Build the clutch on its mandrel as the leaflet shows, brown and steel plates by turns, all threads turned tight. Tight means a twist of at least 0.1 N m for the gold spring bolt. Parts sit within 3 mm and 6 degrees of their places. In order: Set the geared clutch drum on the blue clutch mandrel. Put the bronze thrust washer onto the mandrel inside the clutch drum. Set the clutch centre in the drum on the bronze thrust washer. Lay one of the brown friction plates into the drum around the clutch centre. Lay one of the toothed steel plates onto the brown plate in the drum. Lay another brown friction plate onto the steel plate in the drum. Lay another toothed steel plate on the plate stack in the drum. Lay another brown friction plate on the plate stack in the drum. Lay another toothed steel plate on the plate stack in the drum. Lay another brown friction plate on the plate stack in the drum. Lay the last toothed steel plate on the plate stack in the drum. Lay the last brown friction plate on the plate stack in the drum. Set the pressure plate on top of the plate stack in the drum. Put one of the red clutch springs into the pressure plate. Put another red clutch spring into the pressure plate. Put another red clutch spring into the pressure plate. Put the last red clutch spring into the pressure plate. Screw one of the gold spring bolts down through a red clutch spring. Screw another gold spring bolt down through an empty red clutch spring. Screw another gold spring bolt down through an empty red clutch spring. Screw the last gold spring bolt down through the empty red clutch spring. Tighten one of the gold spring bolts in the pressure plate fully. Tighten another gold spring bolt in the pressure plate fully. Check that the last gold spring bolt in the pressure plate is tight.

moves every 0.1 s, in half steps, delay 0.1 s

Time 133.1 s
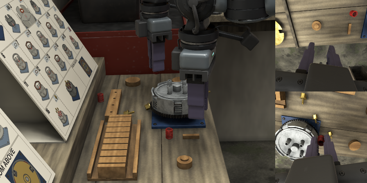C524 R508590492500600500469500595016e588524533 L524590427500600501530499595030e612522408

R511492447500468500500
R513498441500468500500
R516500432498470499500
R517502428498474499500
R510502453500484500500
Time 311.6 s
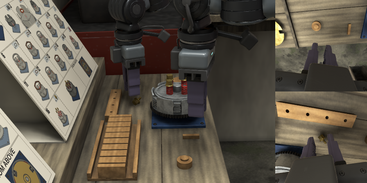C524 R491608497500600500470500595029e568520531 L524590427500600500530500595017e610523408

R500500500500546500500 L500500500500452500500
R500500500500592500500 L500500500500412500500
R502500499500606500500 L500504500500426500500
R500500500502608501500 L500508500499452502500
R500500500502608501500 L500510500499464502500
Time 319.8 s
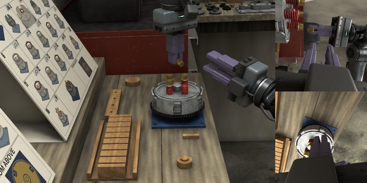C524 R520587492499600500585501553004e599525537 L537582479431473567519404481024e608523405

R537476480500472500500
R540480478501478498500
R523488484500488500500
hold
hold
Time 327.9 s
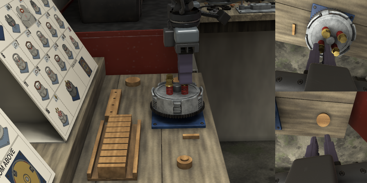C524 R529590527500600500478500598017e613523538 L523592473500600500508500600012e590525416

L498504501502606501500
L498506501502606501500
L498506501499606502500
L498504501499606502500
L498504501500606500500
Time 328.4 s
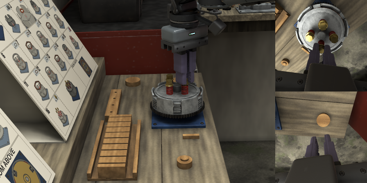C524 R529590527500600500478500598017e613523538 L523592472500600500589500546012e590525413

L498504501500608500500
L498506501502606501500
L499506502502606501500
L499504502500606500500
L499504502500606500500
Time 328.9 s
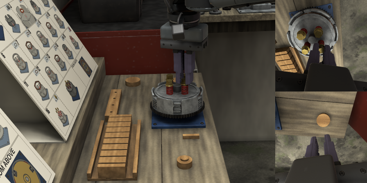C524 R529590527500600500478500598017e613523538 L523592472500600500591500459012e587525413

L499504502500606500500
L499504502500606500500
L499504502500608500500
L499506502502608501500
L500506500502606501500e454492486
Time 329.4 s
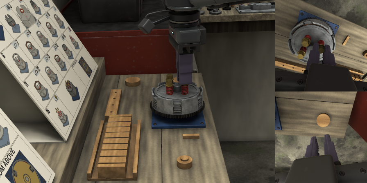C524 R529590527500600500478500598017e613523538 L523592473500600499514499401012e578524413

L500504500500606500500
L500504500500600500500
L500504500500562500500
hold
L500504500499504502500
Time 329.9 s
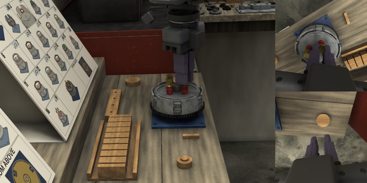C524 R529590527500600500478500598017e613523538 L523592473500600500433500426012e566521410

hold
hold
L498504499500500500510
L498504499500500500509
hold
hold
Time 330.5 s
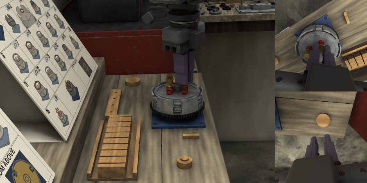C524 R529590527500600500478500598017e613523538 L523592473501600500433500426012e566521410

L500504500
hold
L500500500500494500500e512502501
L500500500500456500500e545510511
L500500500500416500500
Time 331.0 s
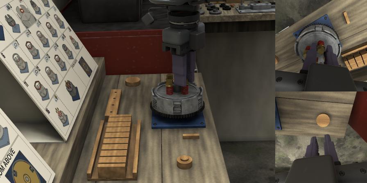C524 R529590527500600500478500598017e613523538 L522593473500600500433500426021e567521410

L502500501500398500500
L498498499499394502500
L500500500499394502500
L501500498500396500500
L500500500500396500500
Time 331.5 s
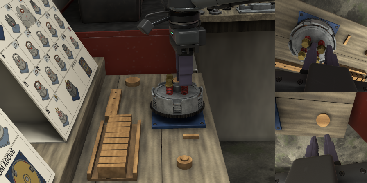C524 R529590527500600500478500598017e613523538 L522593473500600500510500401021e580524413

L500500500500398500500
L500500500499398502500
L500500500499396502500
L500500500500396500500
L500500500500396500500
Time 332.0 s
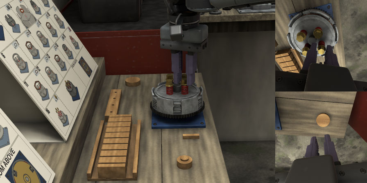C524 R529590527500600500478500598017e613523538 L522593473500600500594500465021e587524413

L500500500500396500500
L500500500500396500500
L500500500500396500500
L500500500500396500500
L500500500500396500500
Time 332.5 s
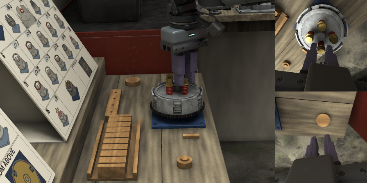C524 R529590527500600500478500598017e613523538 L523593473500600501580500560021e591525414

L499500502498396499500
L499500502498396499500
L498500499500398500500
L501500498500398500500
L500500500500396500500
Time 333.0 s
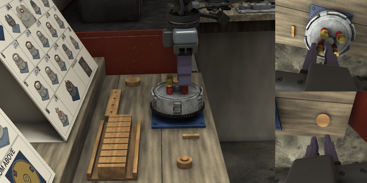C524 R529590527500600500478500598017e613523538 L522593473500600500492500600021e591524417

L500500500500396500500
L500500500498396499500
L500500500498396499500
L499500502500404500500
L500500500500442500500
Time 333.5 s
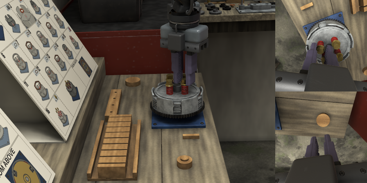C524 R529590527500600500478500598017e613523538 L522593473500600500411500546021e590524425

L501500498498482499500
hold
L500500500499500502479
hold
L500500500
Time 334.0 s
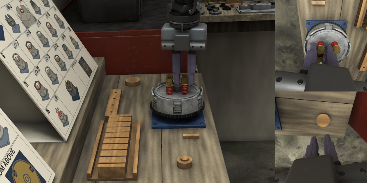C524 R529590527500600500478500598017e613523538 L523593473500600500402500521021e590523429

hold
hold
hold
hold
hold
